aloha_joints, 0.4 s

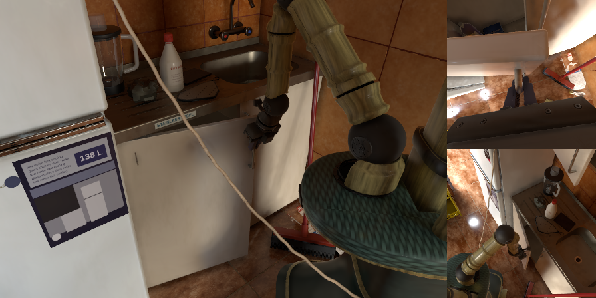R joints 46 42 -3 138 -3 -25 5, 333 -316 661, 27 -32 -91, -77 -64 0, 10. Torso joints 501. Camera 309 631 1282, 11 -82 -56, -99 -14 1
[0.811, 0.730, -0.052, 2.414, -0.050, -0.433, 0.086, 0.09, 0.501]

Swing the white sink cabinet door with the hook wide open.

[0.785, 0.709, -0.049, 2.478, -0.031, -0.422, 0.094, 0.00, 0.501]
